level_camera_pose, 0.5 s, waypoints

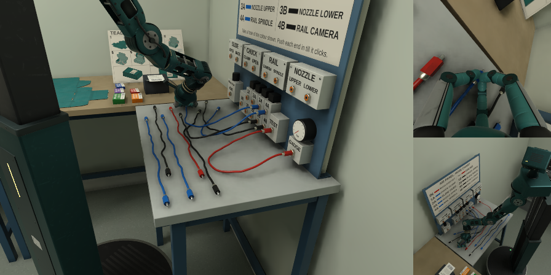R -84 425 1167, -5 64 77, 84 -39 37, 1, tips 0 -12 150, 2 1 145, -10 6 150. Base. Camera 444, 1 46 89, 100 -2 0
R479606542495564577584461537001t500500500i500500500m500500500 B500500500

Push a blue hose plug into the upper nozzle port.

R479608542496565576585462537028t500526482i477486477m534481470 B500500501
